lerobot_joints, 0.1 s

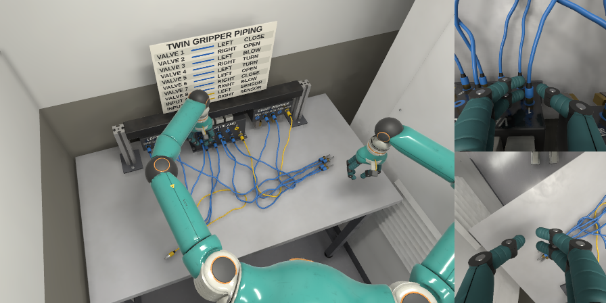R joints 129 69 -86 99 112 -92 -32, 500 -182 203, -1 0 -100, 1 100 0, 15, tips 0 -16 146, 12 16 146, -12 16 147. L joints 109 69 -81 61 100 -90 -51, 622 390 104, 0 1 -100, -40 91 1, 16, tips 0 18 146, 12 -16 146, -12 -16 147. Torso joints 406. Base. Camera -127 199 1128, 57 7 -82, 14 -99 2
{"right_j1.pos": 129.1, "right_j2.pos": 69.1, "right_j3.pos": -85.9, "right_j4.pos": 98.8, "right_j5.pos": 112.3, "right_j6.pos": -92.3, "right_j7.pos": -32.4, "right_grip.pos": 12, "right_thumb_x.pos": 0.0, "right_thumb_y.pos": -16.2, "right_thumb_z.pos": 145.8, "right_index_x.pos": 11.5, "right_index_y.pos": 16.0, "right_index_z.pos": 146.2, "right_middle_x.pos": -11.5, "right_middle_y.pos": 15.9, "right_middle_z.pos": 146.6, "left_j1.pos": 108.8, "left_j2.pos": 69.3, "left_j3.pos": -81.4, "left_j4.pos": 60.6, "left_j5.pos": 100.1, "left_j6.pos": -89.5, "left_j7.pos": -50.8, "left_grip.pos": 13, "left_thumb_x.pos": 0.0, "left_thumb_y.pos": 17.6, "left_thumb_z.pos": 145.9, "left_index_x.pos": 11.5, "left_index_y.pos": -15.8, "left_index_z.pos": 146.4, "left_middle_x.pos": -11.5, "left_middle_y.pos": -15.7, "left_middle_z.pos": 146.7, "t1.pos": 406.4, "forward.pos": 0.0, "left.pos": 0.0, "turn_left.pos": 0.0}

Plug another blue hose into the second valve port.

{"right_j1.pos": 129.1, "right_j2.pos": 69.2, "right_j3.pos": -85.8, "right_j4.pos": 98.8, "right_j5.pos": 112.4, "right_j6.pos": -92.4, "right_j7.pos": -32.4, "right_grip.pos": 12, "right_thumb_x.pos": 0.0, "right_thumb_y.pos": -16.7, "right_thumb_z.pos": 145.6, "right_index_x.pos": 11.5, "right_index_y.pos": 16.8, "right_index_z.pos": 147.0, "right_middle_x.pos": -11.5, "right_middle_y.pos": 16.5, "right_middle_z.pos": 147.1, "left_j1.pos": 112.6, "left_j2.pos": 72.1, "left_j3.pos": -83.7, "left_j4.pos": 68.1, "left_j5.pos": 102.1, "left_j6.pos": -90.5, "left_j7.pos": -47.0, "left_grip.pos": 13, "left_thumb_x.pos": 0.0, "left_thumb_y.pos": 17.5, "left_thumb_z.pos": 145.7, "left_index_x.pos": 11.5, "left_index_y.pos": -16.7, "left_index_z.pos": 146.5, "left_middle_x.pos": -11.5, "left_middle_y.pos": -16.8, "left_middle_z.pos": 146.7, "t1.pos": 406.0, "forward.pos": -0.1, "left.pos": 0.0, "turn_left.pos": 0.0}
